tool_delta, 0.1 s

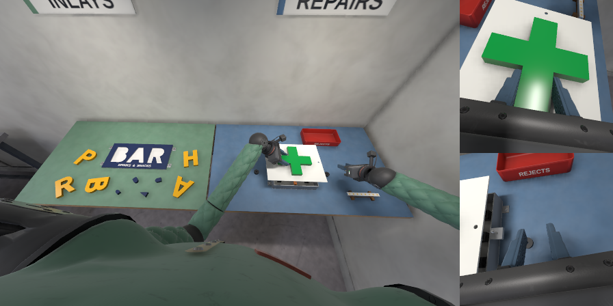R 576 747 447, -7 71 70, 100 1 10, 32. L 285 742 485, 76 65 -3, -4 0 -100, 48. Base. Camera 859, 0 82 58, 100 1 0

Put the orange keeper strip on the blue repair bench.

R500500500 L482501470500501500488 B500500500
